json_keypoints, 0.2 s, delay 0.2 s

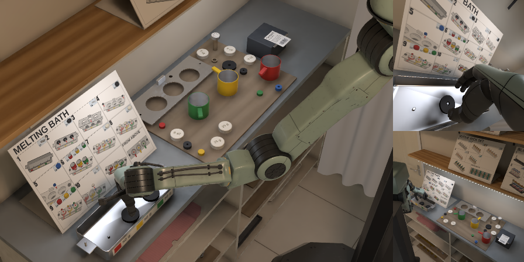R 718 88 77, 0 0 -100, 35 -94 0, 56, tips 19 18 149, 31 94 150, 9 94 150, -14 49 79. Base. Camera 479 1080 1422, 3 -69 -72, -100 -4 0
{"arm": {"points": [718.3, 87.9, 196.9, 705.0, 123.7, 76.9, 731.5, 52.1, 76.9], "thumb": [19.2, 18.4, 148.9], "index": [30.5, 94.1, 150.5], "middle": [8.5, 93.8, 150.1], "ring": [-13.6, 48.9, 79.1]}, "base": [0.0, 0.0, 0.000]}

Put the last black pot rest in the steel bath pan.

{"arm": {"points": [706.0, 55.3, 226.8, 689.3, 93.7, 106.8, 722.3, 16.6, 106.8], "thumb": [19.2, 14.4, 148.9], "index": [30.5, 97.1, 150.5], "middle": [8.5, 97.8, 150.1], "ring": [-13.7, 48.9, 79.2]}, "base": [0.3, 0.0, 0.000]}
